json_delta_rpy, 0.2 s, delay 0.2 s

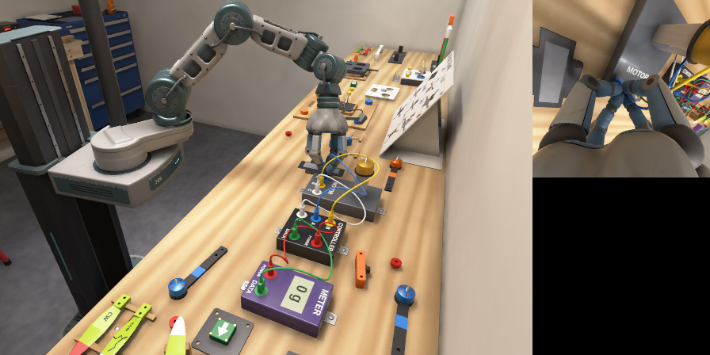R 620 109 69, 9 -39 -92, -44 -84 31, 0, tips 0 -10 153, 14 0 156, 0 9 154, -5 0 150. Base. Camera 677 -719 570, -22 81 -55, 96 26 1

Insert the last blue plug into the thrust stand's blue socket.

{"arm": {"position": {"x": -0.1, "y": -0.1, "z": 2.4}, "thumb": {"thumb_x": 0.0, "thumb_y": -5.5, "thumb_z": 3.0}, "index": {"index_x": 8.4, "index_y": 0.0, "index_z": 6.2}, "middle": {"middle_x": 0.0, "middle_y": 8.2, "middle_z": 6.2}, "ring": {"ring_x": -7.9, "ring_y": 0.0, "ring_z": 5.3}}}
